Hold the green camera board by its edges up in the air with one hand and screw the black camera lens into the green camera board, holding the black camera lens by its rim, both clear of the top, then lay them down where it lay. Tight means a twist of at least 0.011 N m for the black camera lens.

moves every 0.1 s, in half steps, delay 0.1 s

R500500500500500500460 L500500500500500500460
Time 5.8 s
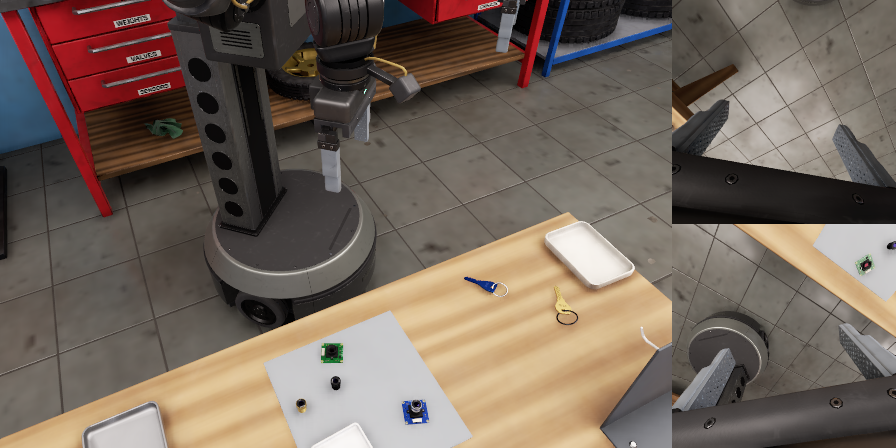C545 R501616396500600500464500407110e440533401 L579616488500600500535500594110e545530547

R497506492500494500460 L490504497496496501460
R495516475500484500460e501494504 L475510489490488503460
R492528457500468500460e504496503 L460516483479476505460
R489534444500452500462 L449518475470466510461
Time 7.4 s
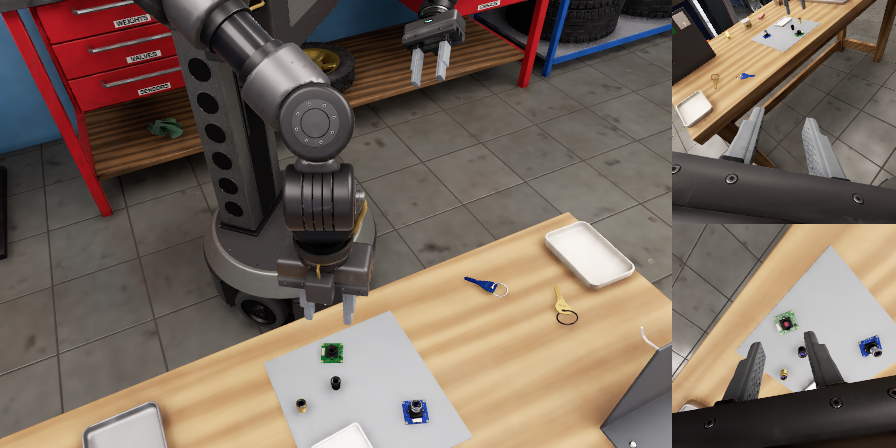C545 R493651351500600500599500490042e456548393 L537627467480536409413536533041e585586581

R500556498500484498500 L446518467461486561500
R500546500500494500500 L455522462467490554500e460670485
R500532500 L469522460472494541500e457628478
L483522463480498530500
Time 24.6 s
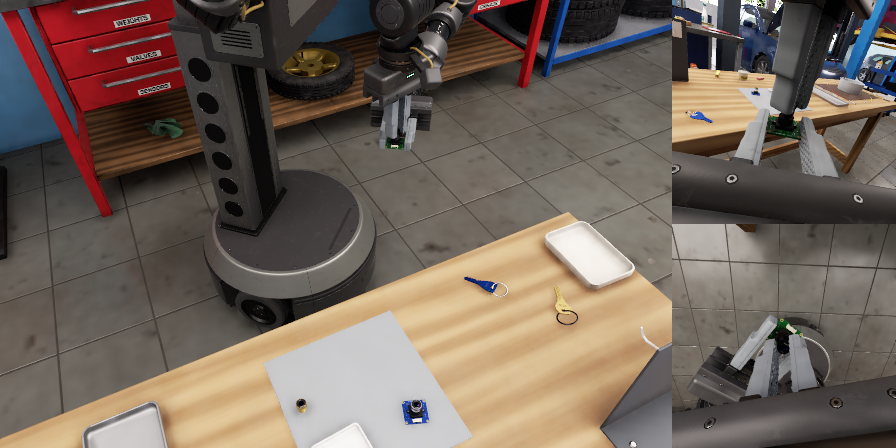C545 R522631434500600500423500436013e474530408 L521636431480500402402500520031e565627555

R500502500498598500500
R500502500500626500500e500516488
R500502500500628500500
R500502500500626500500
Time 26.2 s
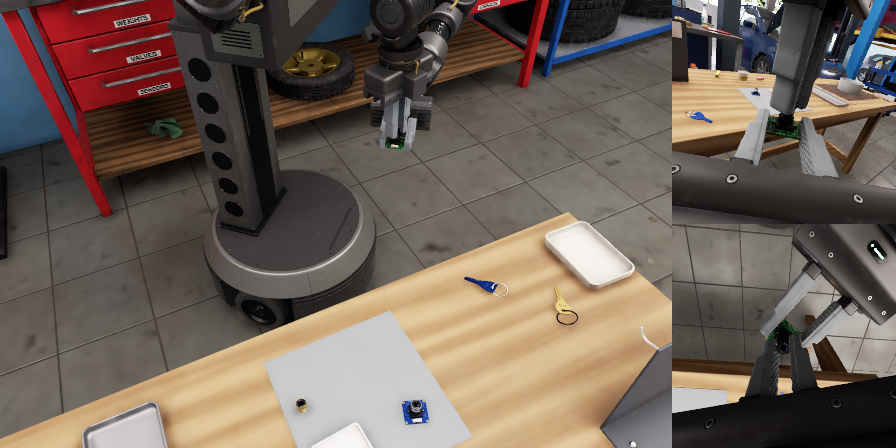C545 R522631434500600500587500549013e473535405 L521636431479500402402500521031e565627555

R500500500500624500500
R500502500500626500500
R500502500500628500500
R500500500500626500500e500506498
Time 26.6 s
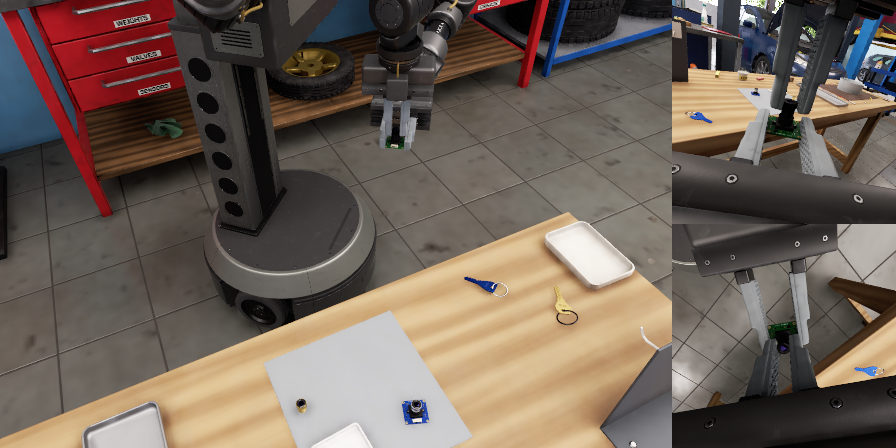C545 R522631434500600500593500463013e474535404 L521636431480500402402500520031e565627555

R500500500500626500500
R500502500500626500500
R500500500500626500500e501504496
R500500502500626500500
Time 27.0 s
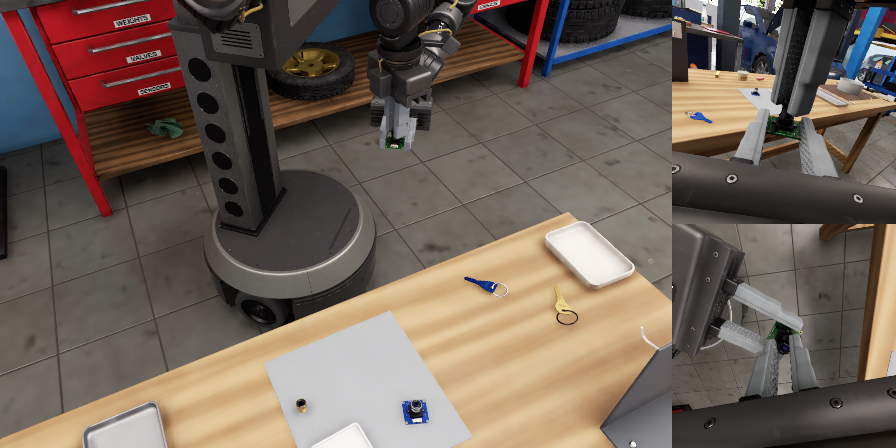C545 R522631434500600500530500404013e474536404 L521636431480500402402500520031e565627555

R500502500500618500500
R500502500500578500500
R500500500500532500500
R500500500
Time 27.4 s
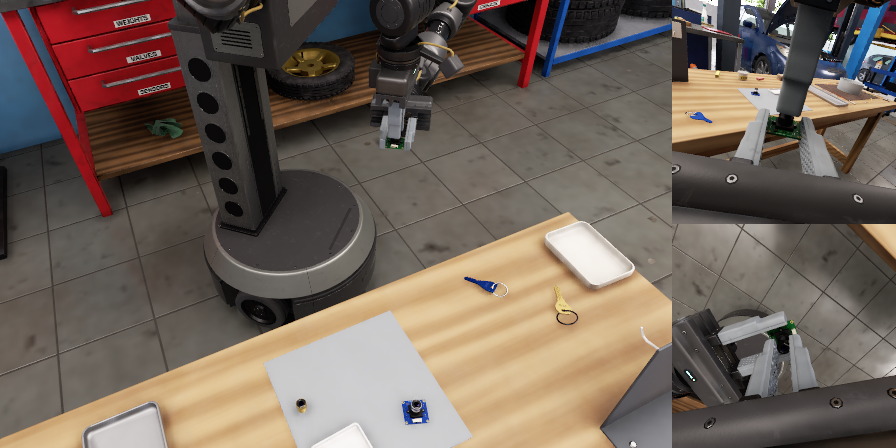C545 R522631434500600500464500407013e474536404 L521636431480500402402500520031e565627555

hold
hold
R500500500500500500510
R500500500500500500506
hold
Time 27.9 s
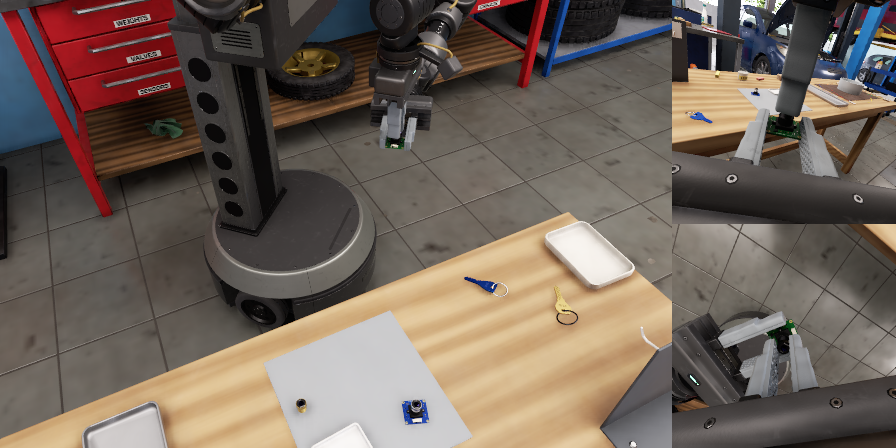C545 R522631434500600500463500407014e474536404 L521636431480500402402500520031e565627555

hold
R500500500500474500500
R500500500500430500500e500502498
R500500502500396500500
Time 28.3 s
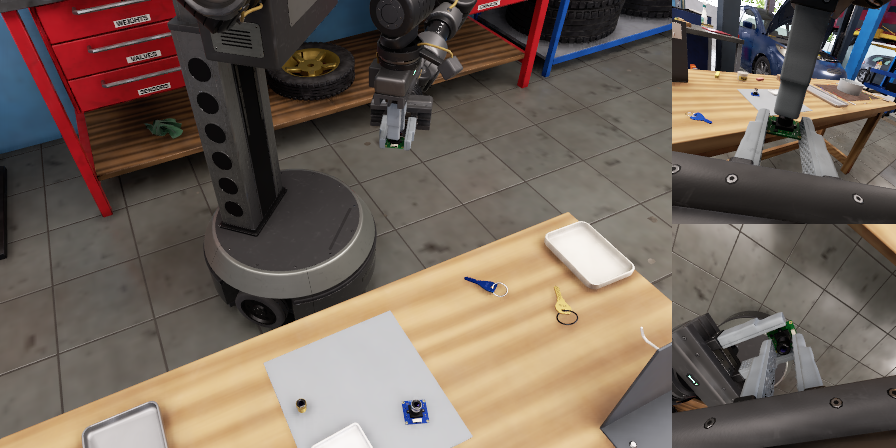C545 R522631434500600500475500403019e474536404 L521636432480500402402500520031e565627555

R500500502500384500500
R500500500500382500500e500498502
R500498500500382498500
R500498500500382500500
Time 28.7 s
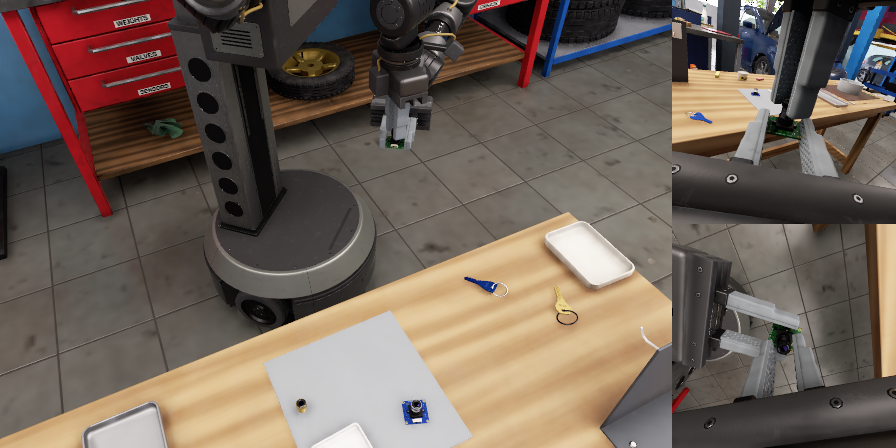C545 R522631434500600500553500415019e473536404 L521636432480500402402500520031e565627555

R500498500500380500500e500498500
R500500500500382500500
R500500500500382500500
R500500500500382500500e500498502
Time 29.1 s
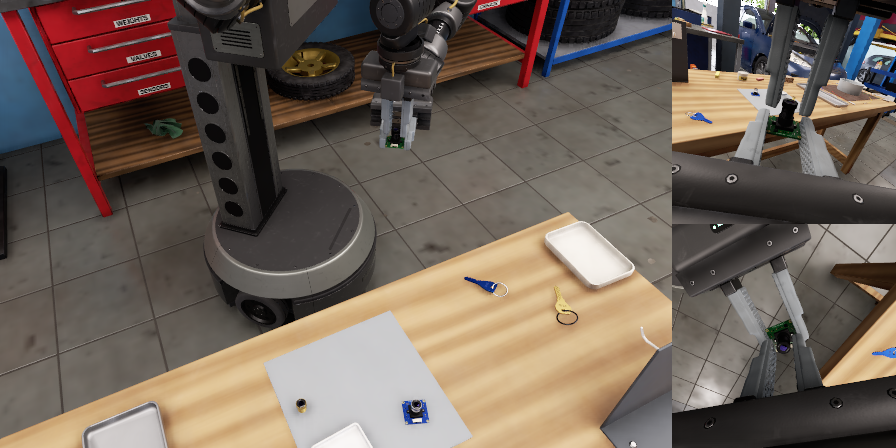C545 R522631434500600500598500482019e474535404 L521636432480500402402500520031e565627555

R500500502500382500500
R500500502500382500500
R500498500500382498500e500498502
R500498500500382498500
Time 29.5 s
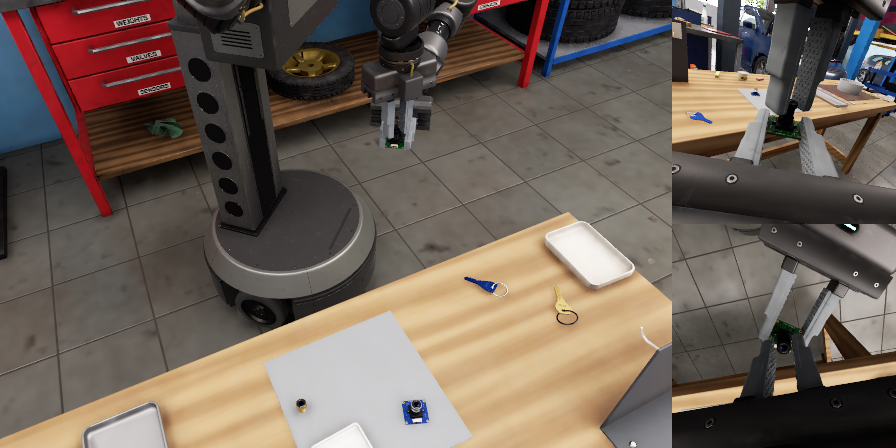C545 R522631434499600500579500561019e474534405 L521636432480500402402500520031e565627555

R498500500500382500500
R500500500500380500500e502500500
R500500502500380500500
R500500500500382500500
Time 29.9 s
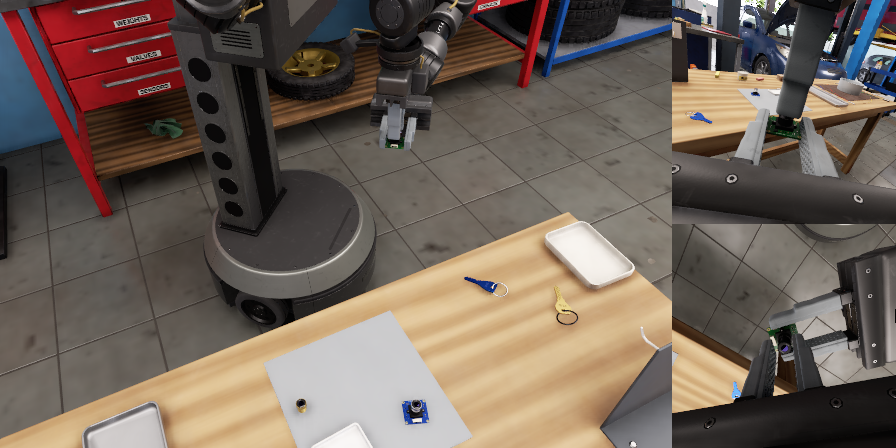C545 R522631434500600500508500600019e474534405 L521636432480500402402500520031e565627555

R500500500500382500500
R500498500500382500500e498500500
R500498500500380500500
R500500500500380500500
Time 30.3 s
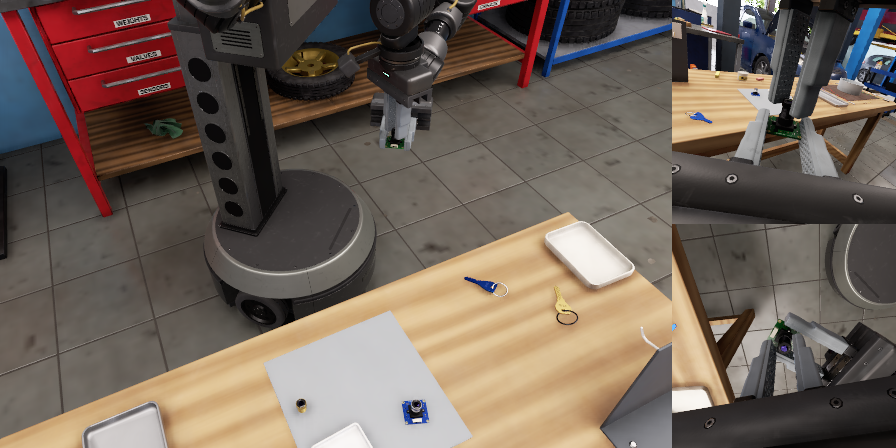C545 R522631434500600500432500573019e474534405 L521636432480500402402500520031e565627555

R500500500500382500500
R500498502500382500500e498500498
R500498502500380500500
R500500500500382500500
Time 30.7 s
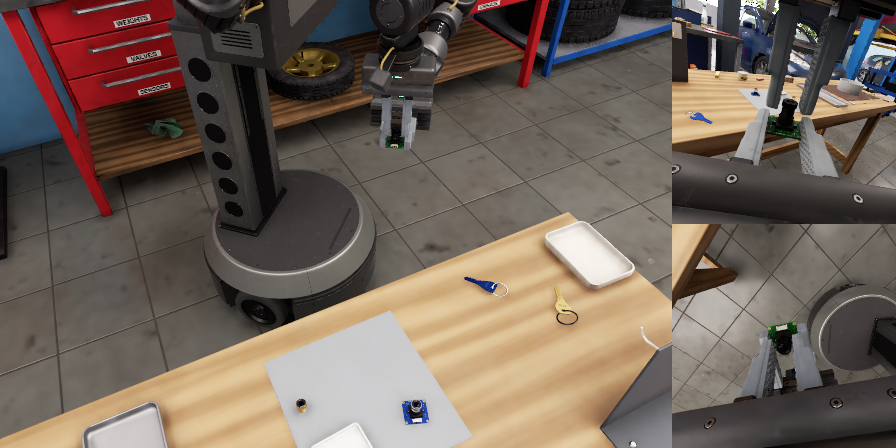C545 R522630434500600500400500498019e474533406 L521636432480500402402500520031e565627555

R500500498500382500500
R500500500500406500497
R500500502500452500500
R500500500500486500500
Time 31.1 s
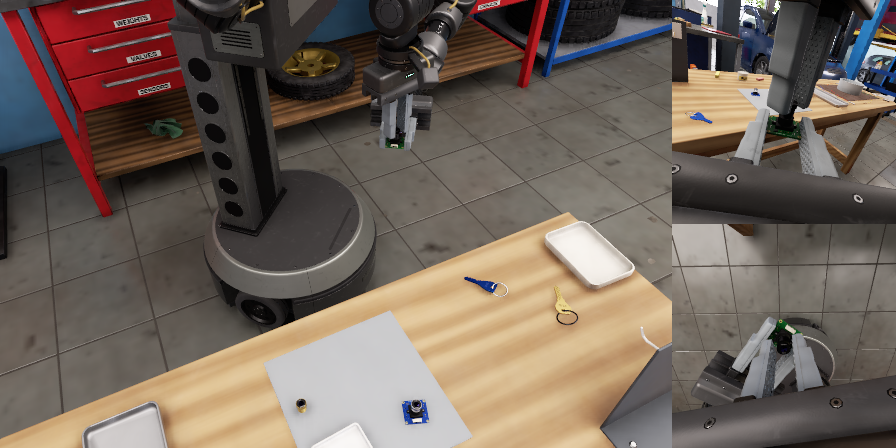C545 R522631434500600500426500433017e473532406 L521636432480500402402500520031e565627555

R500500500500498500497
hold
R500498500500502500497
Re501506496
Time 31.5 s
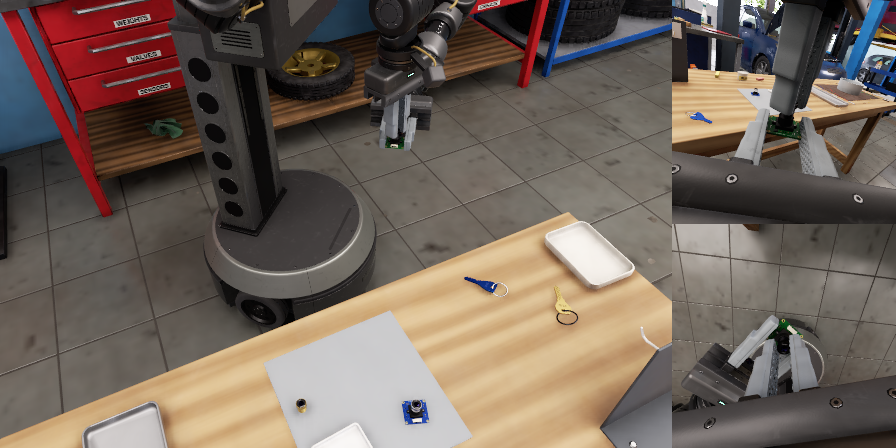C545 R522631434500600500428500431014e473532406 L521636432479500402402500521031e565627555

hold
R500500500500524500500
R500500500500568500500
R500500502500604500500
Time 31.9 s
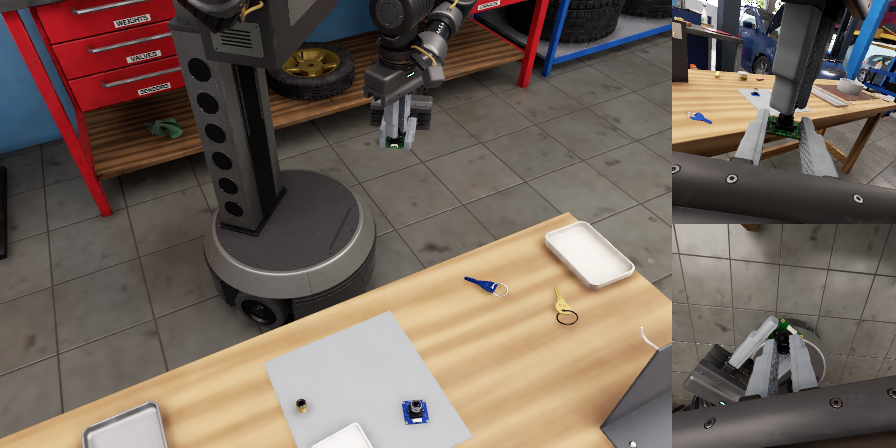C545 R522631434500600500420500440013e474533406 L521636431480500402402500520031e565627555

R500500502500618500500e500504498
R500500500500618500500
R500500500500618500500
R500498500500618500500e499504496
